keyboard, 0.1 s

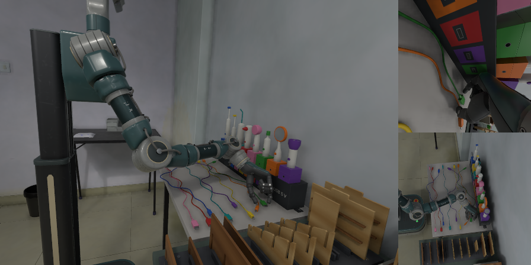R 248 341 632, 7 78 -62, 99 0 12, 21, tips 15 22 124, 15 72 125, 6 43 74, -10 40 66, -21 39 60. Base. Camera 355, 1 17 99, 100 -6 0

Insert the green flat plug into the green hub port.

> d1 f1 i1 x6
